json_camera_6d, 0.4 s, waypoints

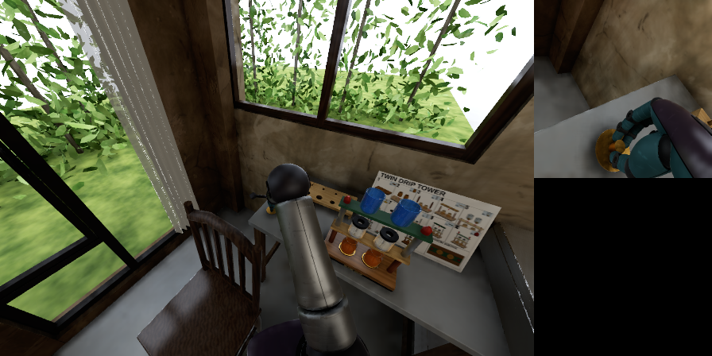R 27 164 978, 0 79 62, 6 -62 78, 11, tips 16 34 125, 24 60 125, 7 59 126, -10 40 62, -21 39 57. Base. Camera 1529, 0 -79 -62
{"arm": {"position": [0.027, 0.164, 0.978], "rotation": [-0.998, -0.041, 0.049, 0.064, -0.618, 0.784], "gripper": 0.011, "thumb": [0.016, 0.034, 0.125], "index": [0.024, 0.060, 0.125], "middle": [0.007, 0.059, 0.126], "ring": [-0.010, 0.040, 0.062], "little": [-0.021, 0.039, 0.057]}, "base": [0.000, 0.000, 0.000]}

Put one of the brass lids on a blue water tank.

{"arm": {"position": [0.057, 0.106, 0.907], "rotation": [-0.998, -0.042, 0.049, 0.065, -0.617, 0.784], "gripper": 0.000, "thumb": [0.017, 0.047, 0.121], "index": [0.023, 0.055, 0.123], "middle": [0.006, 0.052, 0.123], "ring": [-0.010, 0.040, 0.058], "little": [-0.021, 0.040, 0.053]}, "base": [0.000, 0.000, 0.000]}
